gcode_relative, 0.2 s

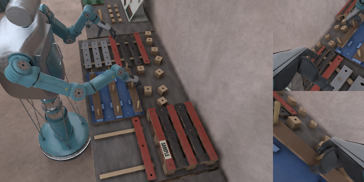R 600 -17 75, 0 0 -100, 98 19 0, 45, tips 15 14 125, 21 74 126, 4 74 125. L 415 320 231, 0 0 -100, -100 0 0, 96, tips 15 12 123, 21 -106 124, 4 -106 125. Base. Camera 527 -988 1245, 7 62 -78, 100 -5 5

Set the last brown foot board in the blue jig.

T1 G91 G1 X-4.1 Y13.1 Z-15.2 A0.0 B0.0 C0.0 S29.9
